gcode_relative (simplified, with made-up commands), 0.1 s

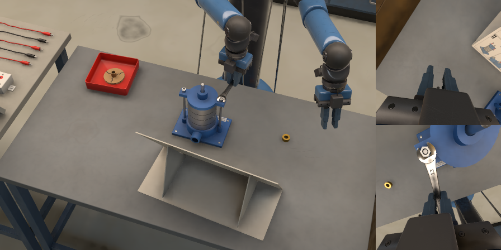R 405 78 184, -1 -1 -100, -22 -98 1, 12. L 494 402 194, 31 14 -94, 41 -91 0, 22. Base. Camera 1529 327 1426, -57 -21 -79, -33 95 -1

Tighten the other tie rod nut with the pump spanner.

T1 G91 G1 X3.5 Y8.3 Z0.0 A0.0 B0.0 C-6.1 S0.0
